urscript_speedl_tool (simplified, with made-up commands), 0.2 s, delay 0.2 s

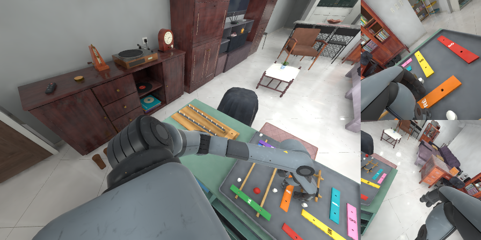R 488 211 -389, 0 100 0, 88 0 47, 96, tips 17 -13 122, 29 106 123, 6 107 125, -18 107 121. L 486 598 143, 0 100 -1, -72 1 69, 30, tips 17 -23 124, 26 -70 125, 6 -69 125, -13 -40 67. Base. Head 62 46. Camera 623, 0 72 70, 100 0 0

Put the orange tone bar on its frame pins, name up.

right: speedl(in_tool([0.000, 0.000, 0.000, 0.00, 0.00, 0.00]), a=5)
right: rq_move(0)
right: set_thumb([0.000, 0.000, 0.000])
right: set_index([0.000, 0.000, 0.000])
right: set_middle([0.000, 0.000, 0.000])
right: set_ring([0.000, 0.000, 0.000])
left: speedl(in_tool([-0.002, 0.000, 0.008, 0.00, 0.00, 0.00]), a=5)
left: rq_move(178)
left: set_thumb([0.000, 0.000, 0.000])
left: set_index([0.000, 0.000, 0.000])
left: set_middle([0.000, 0.000, 0.000])
left: set_ring([0.000, 0.000, 0.000])
set_base([0.000, 0.000, 0.00])
set_head([0.00, 0.00])
